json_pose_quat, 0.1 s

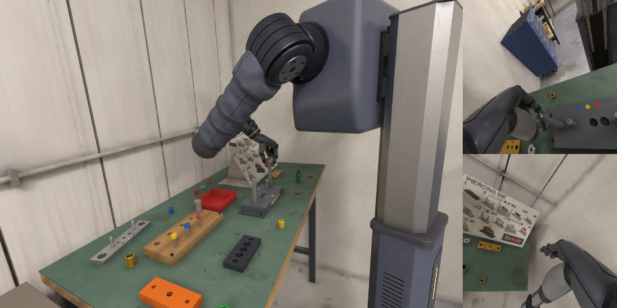R 378 -448 1212, 0 0 -100, 100 0 0, 96, tips 15 -12 123, 21 106 124, 4 106 125, -13 107 122, -28 104 102. L 387 -77 954, -1 0 -100, 72 70 0, 3, tips 15 -34 124, 16 -59 126, 7 -45 63, -10 -42 56, -22 -42 51. Base. Camera -240 598 1206, 78 -59 -21, -62 -78 -8
{"right": {"position": [0.378, -0.448, 1.212], "rotation": [0.000, -0.707, -0.707, 0.000], "gripper": 0.096, "thumb": [0.015, -0.012, 0.123], "index": [0.021, 0.106, 0.124], "middle": [0.004, 0.106, 0.125], "ring": [-0.013, 0.107, 0.122], "little": [-0.028, 0.104, 0.102]}, "left": {"position": [0.387, -0.077, 0.954], "rotation": [0.003, -0.388, -0.921, 0.000], "gripper": 0.003, "thumb": [0.015, -0.034, 0.124], "index": [0.016, -0.059, 0.126], "middle": [0.007, -0.045, 0.063], "ring": [-0.010, -0.042, 0.056], "little": [-0.022, -0.042, 0.051]}, "base": [0.000, 0.000, 0.000]}

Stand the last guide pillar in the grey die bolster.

{"left": {"position": [0.386, -0.077, 0.944], "gripper": 0.000, "thumb": [0.017, -0.053, 0.118], "index": [0.019, -0.040, 0.118], "ring": [-0.010, -0.043, 0.056]}}
